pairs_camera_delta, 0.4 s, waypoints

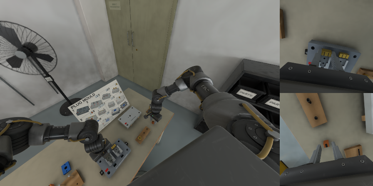R 116 241 802, 0 72 69, -69 -50 53, 34. L -223 395 604, 0 72 70, 63 -54 56, 31. Base. Camera 770, 0 -72 -69

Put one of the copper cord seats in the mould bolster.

R: position x=+0 y=+7 z=+5 rotation rx=+0.0 ry=-0.1 rz=-0.1 | L: position x=+0 y=+6 z=+5 rotation rx=-0.4 ry=-0.1 rz=+0.1 grip=-31 | base forward=+0 left=+0 turn_left=+0.0
